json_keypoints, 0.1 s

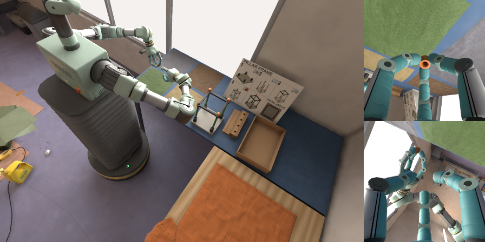R 466 -181 949, 29 86 -42, -94 33 2, 34, tips 0 -25 147, 21 13 147, -22 13 147. L 542 -40 880, -4 -43 -90, 52 76 -39, 14, tips 0 16 146, 12 -7 145, -13 -7 146. Base. Camera -296 -799 1875, 46 26 -85, 59 -81 7
{"right": {"points": [431.3, -284.2, 999.5, 491.4, -189.8, 948.4, 440.6, -172.2, 949.5], "thumb": [0.0, -24.9, 146.9], "index": [21.4, 12.6, 146.6], "middle": [-21.5, 12.7, 146.9]}, "left": {"points": [547.6, 10.9, 988.2, 551.1, -27.5, 873.3, 533.3, -53.3, 886.4], "thumb": [0.0, 15.9, 146.1], "index": [12.5, -7.4, 145.3], "middle": [-12.5, -7.4, 146.4]}, "base": [0.0, 0.0, 0.000]}

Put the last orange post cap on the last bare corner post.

{"right": {"points": [430.0, -276.7, 996.2, 488.6, -177.6, 952.8, 437.0, -161.3, 954.2], "thumb": [0.0, -24.0, 146.5], "index": [21.5, 12.7, 146.9], "middle": [-21.8, 13.0, 147.0]}, "left": {"points": [537.6, 35.2, 993.4, 534.7, -28.6, 891.3, 524.1, -41.9, 901.9], "thumb": [0.0, 13.1, 145.2], "index": [9.9, -6.0, 144.1], "middle": [-8.3, -2.9, 144.2]}, "base": [0.0, -0.1, 0.000]}
